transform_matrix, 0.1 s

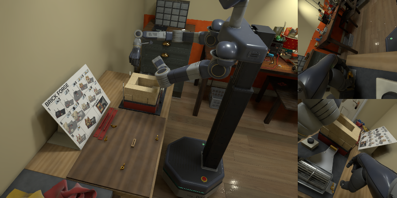R 591 -190 130, -6 0 -100, 0 100 0, 29, tips 15 17 124, 15 77 126, 6 44 74, -10 41 66, -21 39 60. L 368 -225 29, 17 -19 -97, 75 66 0, 13, tips 15 -27 125, 15 -66 126, 6 -44 75, -10 -40 66, -22 -39 60. Base. Camera 282 1131 832, 12 -80 -59, -98 -20 8
right matrix: -0.998 0.001 -0.057 0.591 0.001 1.000 0.003 -0.190 0.057 0.003 -0.998 0.130; gripper: 0.029; thumb: 0.015 0.017 0.124; index: 0.015 0.077 0.126; middle: 0.006 0.044 0.074; ring: -0.010 0.041 0.066; little: -0.021 0.039 0.060
left matrix: -0.638 0.750 0.173 0.368 0.725 0.661 -0.195 -0.225 -0.261 0.001 -0.965 0.029; gripper: 0.013; thumb: 0.015 -0.027 0.125; index: 0.015 -0.066 0.126; middle: 0.006 -0.044 0.075; ring: -0.010 -0.040 0.066; little: -0.022 -0.039 0.060
base: 0.000 0.000 0.000

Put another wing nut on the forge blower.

right gripper: 0.028; thumb: 0.014 0.017 0.124; middle: 0.007 0.044 0.074; little: -0.021 0.039 0.059
left matrix: -0.637 0.751 0.174 0.368 0.725 0.660 -0.196 -0.225 -0.262 0.001 -0.965 0.029; gripper: 0.008; thumb: 0.015 -0.033 0.125; index: 0.015 -0.061 0.126; middle: 0.006 -0.044 0.074; little: -0.021 -0.039 0.059
